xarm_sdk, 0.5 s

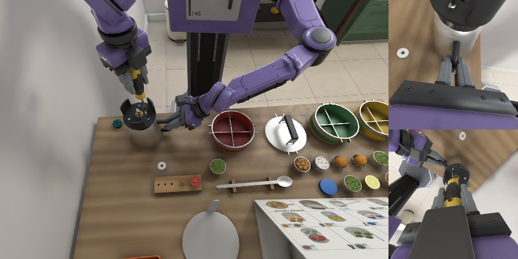R 548 -199 288, 0 0 -100, 79 -62 0, 33. L 526 -142 61, 7 -76 -64, -100 -9 0, 14. Base. Camera 896 -50 674, -50 -1 -87, -3 100 1
right.set_servo_cartesian([548.0, -199.1, 288.4, 179.9, -0.3, 51.7])
right.set_gripper_position(297)
left.set_servo_cartesian([525.9, -142.4, 61.3, 179.8, -50.0, -84.8])
left.set_gripper_position(124)
base.move(0.0, 0.0, 0.0)

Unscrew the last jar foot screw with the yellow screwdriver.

right.set_servo_cartesian([548.7, -198.7, 282.0, 180.0, -0.3, 37.7])
right.set_gripper_position(0)
left.set_servo_cartesian([525.9, -142.3, 61.1, 179.9, -50.1, -84.9])
left.set_gripper_position(0)
